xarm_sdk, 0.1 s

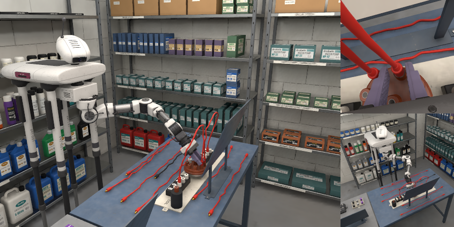R 968 60 104, 69 1 -72, -1 -100 -1, 27. Base. Camera 1472 -1234 835, -45 84 -31, 88 47 -1
arm.set_servo_cartesian([968.1, 59.8, 103.8, -178.8, -43.6, -1.2])
arm.set_gripper_position(207)
base.move(0.0, 0.0, 0.0)

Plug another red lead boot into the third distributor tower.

arm.set_servo_cartesian([954.3, 60.0, 118.0, -178.8, -43.6, -1.1])
base.move(0.0, -0.1, 0.0)
